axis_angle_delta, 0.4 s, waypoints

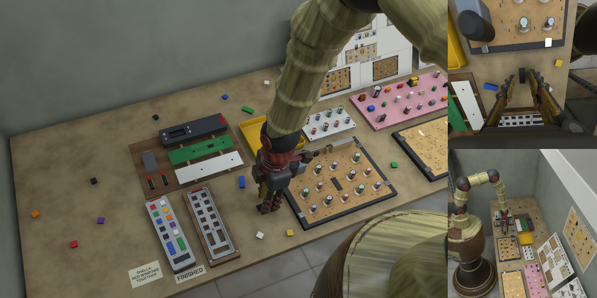R 323 -271 42, 0 0 -100, -52 86 0, 34. Base. Camera 342 260 957, 11 -59 -80, -98 -21 2

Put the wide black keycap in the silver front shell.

position: 0.0 -0.1 -2.3; rotation: -0.78 0.01 0.63 0.1; gripper: 3.0
